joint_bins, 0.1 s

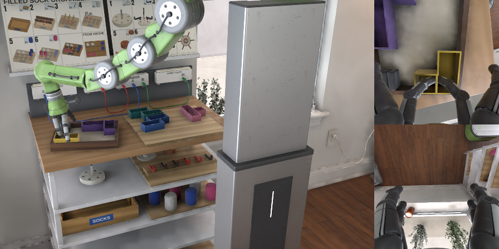R joints 43 68 -16 52 133 131 0, 536 -614 1047, 0 0 -100, 0 100 0, 126, tips 18 -74 147, 18 74 147, -18 74 147, -18 -74 147. L joints 38 42 3 43 144 121 84, 504 497 887, -7 -18 -98, -96 28 2, 126, tips 18 98 131, 18 -104 128, -18 -7 146, -18 8 146. Torso joints 813. Base. Camera -1079 690 1591, 84 -37 -40, -40 -91 1

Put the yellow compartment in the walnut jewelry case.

128 128 128 128 128 128 128 255 128 128 128 128 128 128 128 128 128 128 128 128 128 128 127 127 129 127 129 255 128 128 128 128 128 128 128 128 128 128 128 128 128 128 128 128
